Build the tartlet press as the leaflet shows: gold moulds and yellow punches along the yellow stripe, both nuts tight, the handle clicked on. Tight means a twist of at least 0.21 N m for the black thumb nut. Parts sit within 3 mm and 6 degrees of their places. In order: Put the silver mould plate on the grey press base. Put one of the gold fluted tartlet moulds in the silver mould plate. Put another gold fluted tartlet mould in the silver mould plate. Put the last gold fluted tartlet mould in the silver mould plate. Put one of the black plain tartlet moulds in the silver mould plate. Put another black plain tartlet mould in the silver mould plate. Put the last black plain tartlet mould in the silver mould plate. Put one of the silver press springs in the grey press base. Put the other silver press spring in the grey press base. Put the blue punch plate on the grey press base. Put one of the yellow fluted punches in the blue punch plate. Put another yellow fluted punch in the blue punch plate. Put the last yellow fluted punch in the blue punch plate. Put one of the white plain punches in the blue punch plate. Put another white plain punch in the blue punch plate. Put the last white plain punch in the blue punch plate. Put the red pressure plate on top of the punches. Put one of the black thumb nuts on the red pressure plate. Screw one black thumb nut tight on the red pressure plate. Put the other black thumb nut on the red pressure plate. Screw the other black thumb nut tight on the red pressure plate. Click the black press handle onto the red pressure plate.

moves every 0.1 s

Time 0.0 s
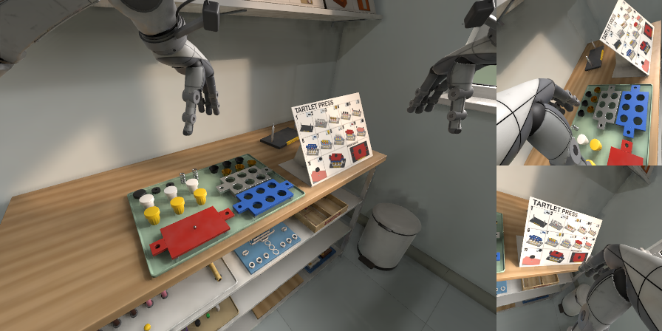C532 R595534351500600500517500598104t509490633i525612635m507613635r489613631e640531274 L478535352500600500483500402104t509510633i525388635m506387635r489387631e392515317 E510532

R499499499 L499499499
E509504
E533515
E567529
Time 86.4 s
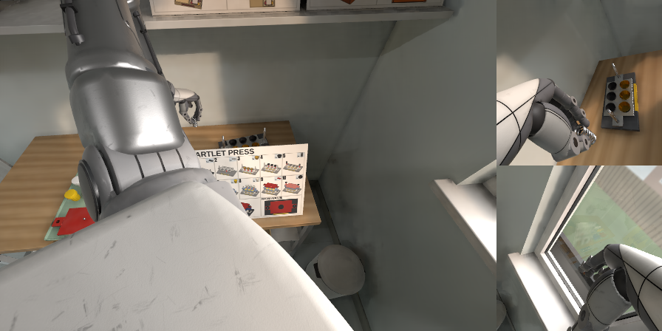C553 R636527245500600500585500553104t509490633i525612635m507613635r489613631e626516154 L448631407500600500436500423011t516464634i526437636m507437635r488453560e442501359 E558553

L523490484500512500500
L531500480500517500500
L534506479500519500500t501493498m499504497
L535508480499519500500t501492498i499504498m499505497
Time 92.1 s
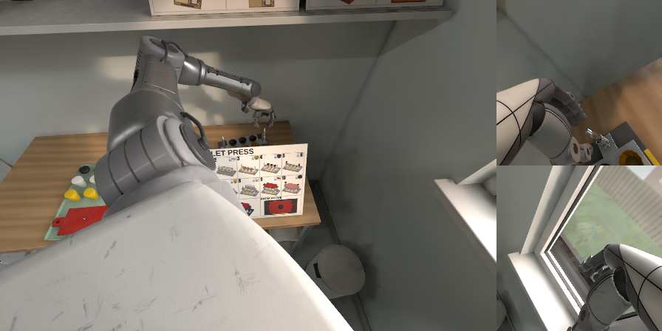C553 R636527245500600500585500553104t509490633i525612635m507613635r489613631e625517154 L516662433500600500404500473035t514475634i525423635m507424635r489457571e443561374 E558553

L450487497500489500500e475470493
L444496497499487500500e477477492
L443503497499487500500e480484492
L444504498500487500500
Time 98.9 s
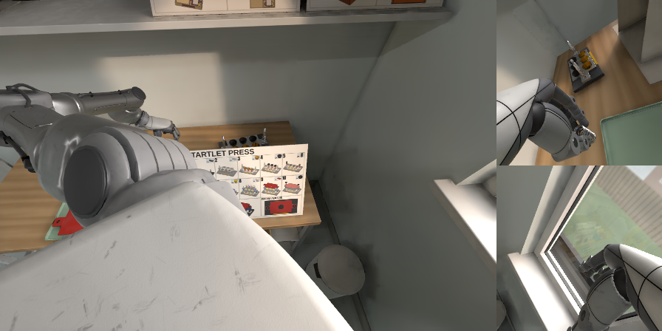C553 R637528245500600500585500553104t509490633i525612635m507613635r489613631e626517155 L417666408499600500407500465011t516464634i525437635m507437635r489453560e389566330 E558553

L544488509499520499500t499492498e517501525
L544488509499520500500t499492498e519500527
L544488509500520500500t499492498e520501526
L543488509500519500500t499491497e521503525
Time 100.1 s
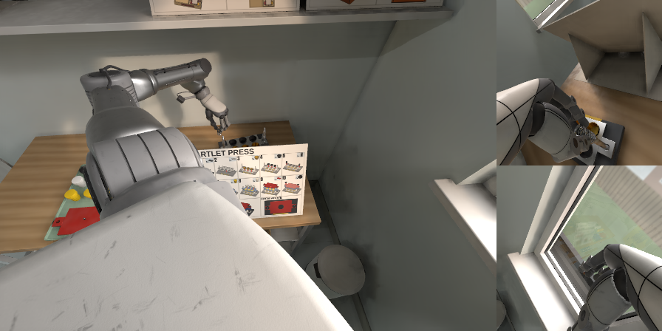C553 R636527245500600500585500553104t509490633i525612635m507613635r489613631e626517154 L469656419500600500411500545011t516464633i525437635m507437635r489453560e419574359 E558553

L505519500t499492498
L499524498t499492498
L499527498t499491497e512517501
L500533498t499491497i500504499
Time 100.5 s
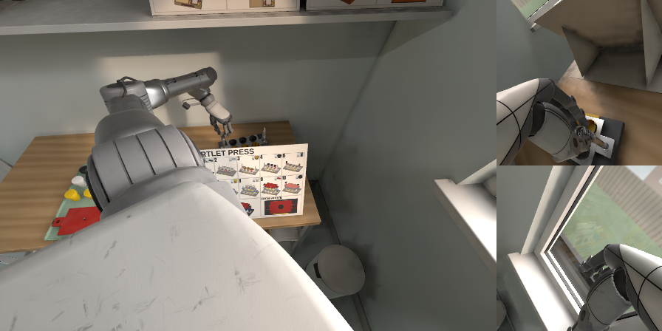C553 R636527245500600500585500553104t509490633i525612635m507613635r489613631e626517154 L471666420500600499412500547011t516464634i525437635m507437635r489453560e424582360 E558553

L500536499t499494498i500503499m500503498
L500531499t500498500i500501500m500501500
L500520499t500501500i499500500m500499500
L500509499i499499500
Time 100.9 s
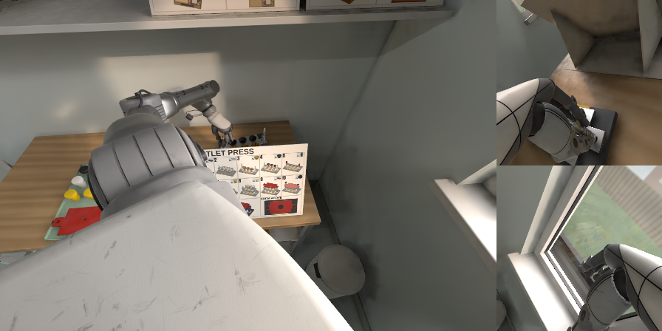C553 R636527245500600500585500553104t509490633i525612635m507613635r489613631e626517154 L471678420500600499412500547012t516464634i526436635m507436635r489453560e431590360 E558553

L499503498t500501500i500499500m500499500
Lt500501500i500499500m500499500
Lt499503500i500497500m500497500
Lt499507500i500492500m500491500r500501503
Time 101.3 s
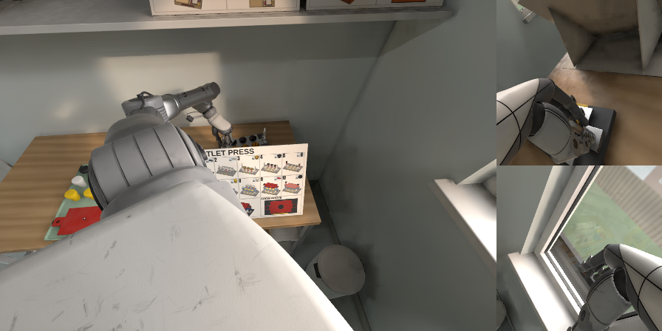C553 R636527245500600500585500553104t509490633i525612635m507613635r489613631e626517154 L471680420500600500412500547016t516466634i525434635m507434635r489453560e432591360 E558553

Lt499509500i500490500m500489500r500503506
Lt499506500r500503507
Li500496500m500497500r500502507
L499497498
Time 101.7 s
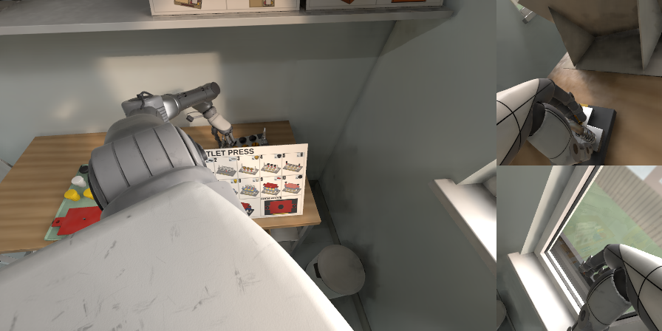C553 R636527245500600500585500553104t509490633i525612635m507613635r489613631e626517154 L471680420500600500412500547034t514474634i525424635m507423635r489457568e431591360 E558553

L500488498r500500503
L500479499t500501500
L500474499
L499473498
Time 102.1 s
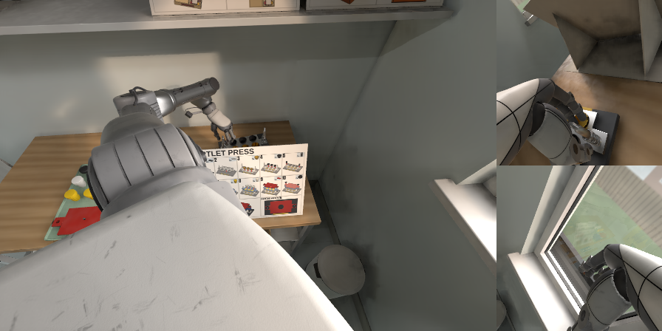C553 R636527245500600500585500553104t509490633i525612635m507613635r489613631e626517154 L471673420500600500412500547035t514475634i525424635m507423635r489457571e427587360 E558553

L498472497
L494472494e485478499
L481480484500499499500e475476493
L466488473500498499500e465477484
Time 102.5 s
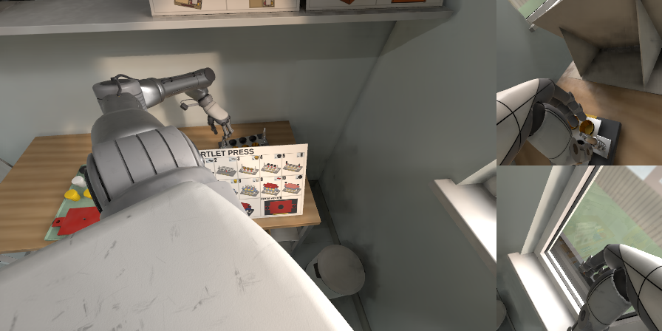C553 R636527245500600500585500553104t509490633i525612635m507613635r489613631e625517154 L467663417500600501411499546036t514475634i525424635m507423635r489457571e418577358 E558553

L457498465499497500500
L454504464
L455508463500498499500
L456508463500497499500e470490472
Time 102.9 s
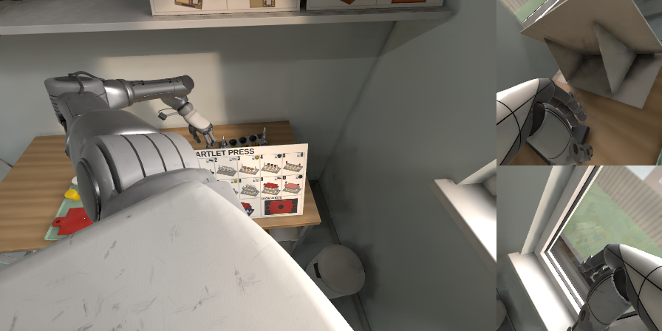C553 R636527245500600500585500553104t509490633i525612635m507613635r489613631e626517155 L450664403500600501410500543036t514475634i525424635m507424635r489457571e403570347 E558553

L458508462499497500500e473489472
L459508460499497500500e474490470
L461508457e475492468
L463508455500498500500e476492466
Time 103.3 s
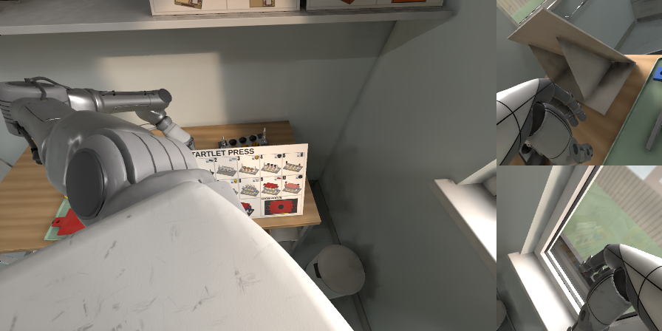C553 R636527245500600500585500553104t509490633i525612635m507613635r489613631e626517155 L432668387500600500408500539036t514475634i525424635m507424635r489457571e391565334 E558553

L466508454500497500500e478492466
L469508453500497500500
L471507451499498500500
L473507449499498500500e484492465
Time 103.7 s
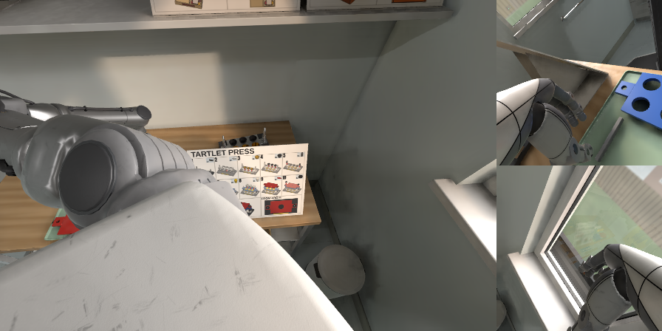C553 R637527245500600500585500553104t509490633i525612635m507613635r489613631e626517155 L419671367500600500407500536036t514475634i525424635m507424635r489457571e382562318 E558553

L476508448500497500500e484503454
L477508447500497500500e485523432
L477510447500497500500e491537421
L477512450e500538427
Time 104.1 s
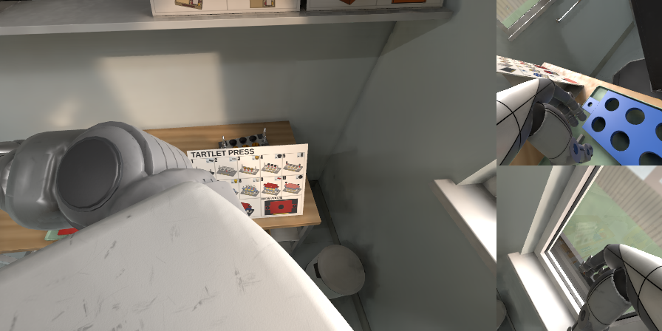C553 R637527245500600500585500553104t509490633i525612635m507613635r489613631e626517155 L409676346500600500405500532036t514475634i525424635m507424635r489457571e376569292 E558553

L483518461500498500500e508538445
L490522475e512537464
L496517489e509524484
L499507497499500501500e504509496
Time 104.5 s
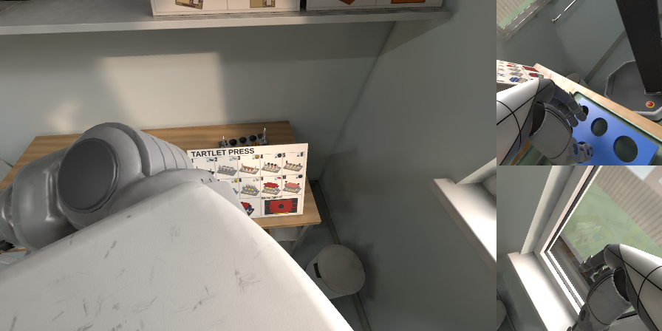C553 R637527245500600500585500553104t509490633i525612635m507613635r489613631e626517156 L404683334501600501405501530036t514475634i525424635m507424635r489457571e380583275 E558553

hold
hold
hold
hold
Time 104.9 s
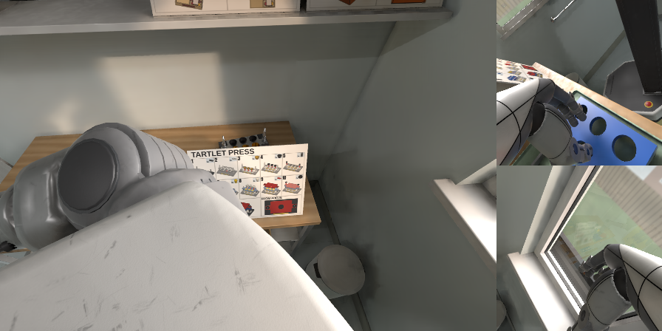C553 R637528245500600500585500553104t509490633i525612635m507613635r489613631e626517155 L404683334500600500405500530036t514475634i525424635m507424635r489457571e380583275 E558553

Lt500501501i500498501
Lt499508502i499489503m499509496
Lt497520502i496478502m499526475
Lt496527499i494473499m499526459
